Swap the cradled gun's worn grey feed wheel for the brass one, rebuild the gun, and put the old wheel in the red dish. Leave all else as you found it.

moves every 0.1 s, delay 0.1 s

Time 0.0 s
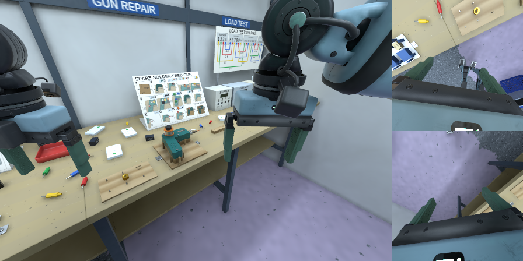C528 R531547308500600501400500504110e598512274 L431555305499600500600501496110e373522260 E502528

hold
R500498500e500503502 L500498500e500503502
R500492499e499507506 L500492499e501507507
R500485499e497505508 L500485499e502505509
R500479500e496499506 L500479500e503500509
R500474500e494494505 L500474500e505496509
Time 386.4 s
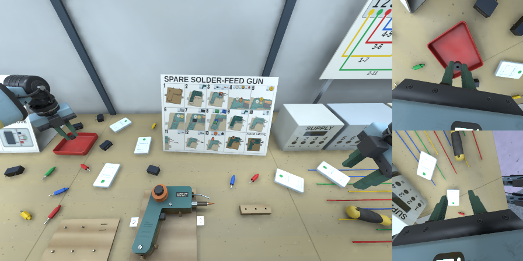C545 R599586295500600501475501403050e645539233 L376613350499600499571501570018e377548274 E500545

L499521501
L500517500
L500511500
L500506500501500500514
hold
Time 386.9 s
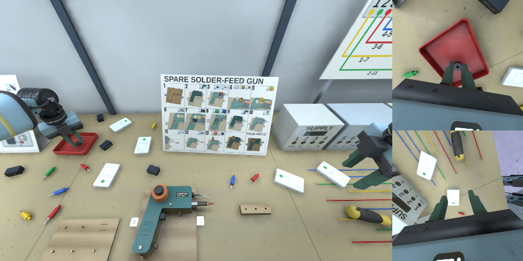C545 R599586295500600501475501403050e645539233 L376622350499600500571501570018e378552275 E500545

hold
hold
hold
hold
L500496500
L500490500
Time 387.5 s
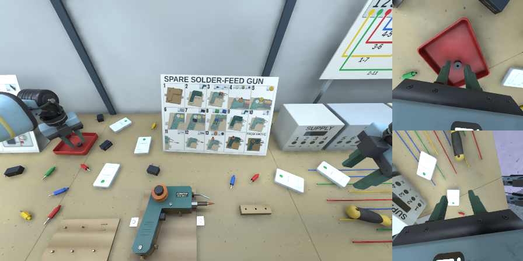C545 R599586295500600501475501403050e645539233 L376622350499600500571500570032e377552274 E500545

L500481500
L501474499
L505467496
L509460492
L514455488
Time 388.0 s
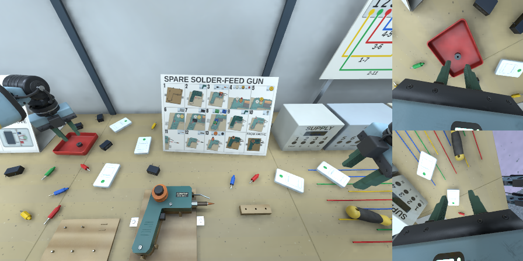C545 R599586295500600501475501403050e645539233 L378606348499600500571500570032e374545271 E500545

L518454484499500500500e491478489
L524461478e490483487
L530471473e488489482
L534482469
L536489467
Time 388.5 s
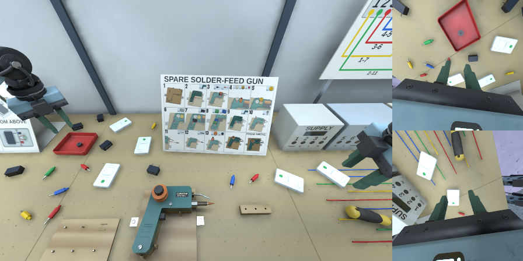C545 R599586295500600501475501403050e645539233 L392587336498600500571501570032e368538263 E500545

L528495474
L518497483
L510499492
hold
hold
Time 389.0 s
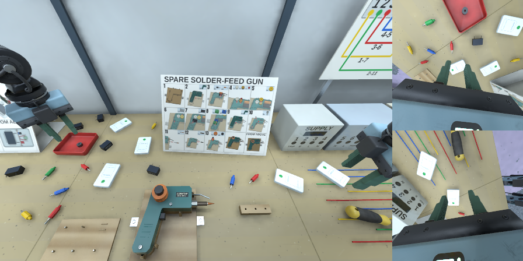C545 R599586295500600501475501403050e645539233 L401585328499600500571501570032e366538260 E500545

hold
hold
hold
hold
hold
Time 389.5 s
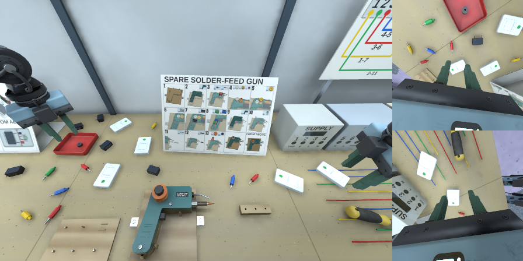C545 R599586295500600501475501403050e645539233 L401585328499600500571501570032e366538260 E500545

hold
hold
hold
hold
hold
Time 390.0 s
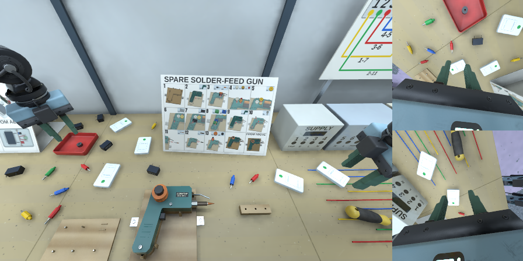C545 R599586295500600501475501403050e645539233 L401585328499600500571501570032e366538260 E500545

done
